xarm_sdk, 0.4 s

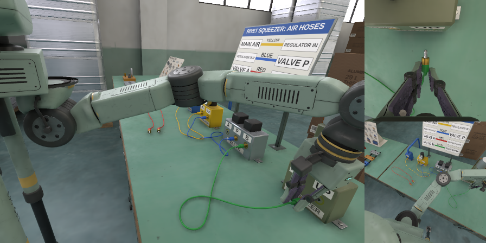R 646 -445 72, 2 20 -98, -19 -96 -20, 13. Base. Camera 246 -564 382, 52 76 -38, 83 -55 4
arm.set_servo_cartesian([646.1, -445.3, 72.0, -168.2, 1.0, -11.3])
arm.set_gripper_position(94)
base.move(0.0, 0.0, 0.0)

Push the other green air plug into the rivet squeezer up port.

arm.set_servo_cartesian([667.3, -454.8, 60.7, -168.3, -0.2, -12.0])
arm.set_gripper_position(2)
base.move(0.1, 0.0, 0.0)
